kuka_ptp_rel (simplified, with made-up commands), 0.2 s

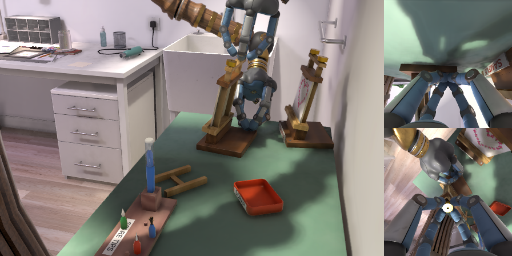R joints -20 54 -52 59 50 -99 162, 593 297 1067, -17 6 -98, -13 -99 -4, 25, tips 0 -22 178, 21 0 179, 0 22 179, -23 0 179. L joints 56 42 -80 49 94 -82 -160, 625 311 855, -11 -74 -67, 77 36 -52, 3, tips 0 11 175, 10 -1 176, -1 -12 177, -11 0 177. Torso joints 586. Camera 555 -733 1283, -8 92 -39, 100 9 1

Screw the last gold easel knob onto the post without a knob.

R: PTP_REL {A1 -0.19, A2 -0.10, A3 0.58, A4 -0.17, A5 -0.28, A6 -0.16, A7 2.60}
R: GRIP(37.4)
R: SET_thumb({thumb_x 0.0, thumb_y -6.5, thumb_z 1.0})
R: SET_index({index_x 8.7, index_y -0.2, index_z 0.5})
R: SET_middle({middle_x 0.1, middle_y 6.9, middle_z 0.9})
R: SET_ring({ring_x -6.9, ring_y -0.3, ring_z 0.4})
L: GRIP(0.0)
